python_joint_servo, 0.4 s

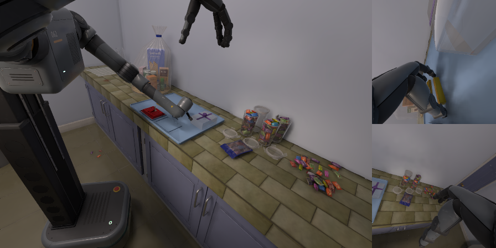R joints 81 79 -44 97 -98 88 -143, 566 -205 1292, 1 0 -100, 100 0 1, 96, tips 17 -11 123, 29 104 124, 6 105 125, -18 105 121. L joints 46 10 -57 32 3 -94 76, 592 297 781, -46 50 -74, -66 -75 -9, 56, tips 16 3 124, 28 -95 125, 6 -43 69, -13 -42 61. Torso joints 717. Base. Camera 423 -712 1345, 19 82 -54, 98 -17 8
right.servo_j([1.411, 1.371, -0.775, 1.691, -1.716, 1.531, -2.498])
right.gripper.move(0.096)
right.move_thumb(0.017, -0.011, 0.123)
right.move_index(0.029, 0.104, 0.124)
right.move_middle(0.006, 0.105, 0.125)
right.move_ring(-0.018, 0.105, 0.121)
left.servo_j([0.795, 0.183, -0.998, 0.554, 0.053, -1.633, 1.333])
left.gripper.move(0.056)
left.move_thumb(0.016, 0.003, 0.124)
left.move_index(0.028, -0.095, 0.125)
left.move_middle(0.006, -0.043, 0.069)
left.move_ring(-0.013, -0.042, 0.061)
torso.move(0.717)
base.move(0.000, 0.000, 0.000)

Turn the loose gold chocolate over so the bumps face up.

right.move_middle(0.006, 0.104, 0.125)
left.servo_j([0.773, 0.215, -0.978, 0.631, 0.039, -1.660, 1.332])
left.move_thumb(0.017, 0.003, 0.124)
left.move_index(0.027, -0.096, 0.125)
left.move_middle(0.006, -0.044, 0.074)
left.move_ring(-0.013, -0.041, 0.066)
